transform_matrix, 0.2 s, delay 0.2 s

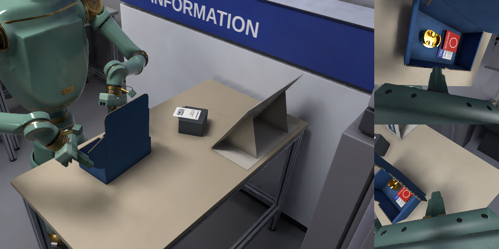R 589 -266 178, 39 46 -80, 76 -65 0, 0. L 409 -4 114, 20 -42 -88, -2 -90 43, 0. Base. Camera 1329 -790 961, -46 67 -58, 81 59 3
right matrix: 0.522 0.760 0.387 0.589 0.608 -0.650 0.457 -0.266 0.598 -0.004 -0.801 0.178; gripper: 0.000
left matrix: 0.979 -0.021 0.201 0.409 0.068 -0.903 -0.425 -0.004 0.190 0.430 -0.883 0.114; gripper: 0.000
base: 0.000 0.000 0.000

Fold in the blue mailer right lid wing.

right matrix: 0.528 0.754 0.390 0.574 0.604 -0.656 0.453 -0.238 0.597 -0.004 -0.802 0.170
left matrix: 0.979 -0.021 0.202 0.409 0.069 -0.902 -0.426 -0.007 0.191 0.431 -0.882 0.089
